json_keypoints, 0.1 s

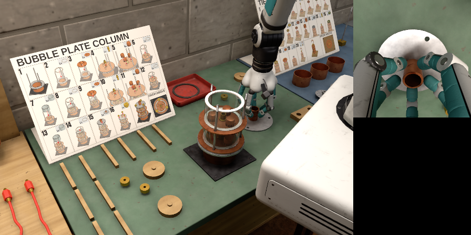R 418 -308 43, 0 0 -100, 96 -29 0, 36, tips 0 -26 147, 25 -8 147, 15 22 147, -15 21 147, -25 -8 147. Base. Camera 38 544 679, 51 -62 -60, -77 -64 0
{"arm": {"points": [417.5, -307.7, 162.5, 390.7, -299.5, 42.5, 444.7, -315.6, 42.6], "thumb": [0.0, -25.8, 146.9], "index": [24.7, -8.1, 146.8], "middle": [15.4, 21.6, 146.9], "ring": [-15.3, 21.1, 146.7], "little": [-24.8, -8.1, 146.9]}, "base": [0.0, 0.0, 0.000]}

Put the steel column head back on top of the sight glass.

{"arm": {"points": [417.5, -307.6, 162.5, 395.3, -300.9, 42.4, 440.1, -314.3, 42.5], "thumb": [0.0, -19.9, 146.9], "index": [19.7, -6.1, 146.8], "middle": [12.4, 16.6, 146.9], "ring": [-12.3, 17.1, 146.7], "little": [-19.8, -6.1, 146.9]}}
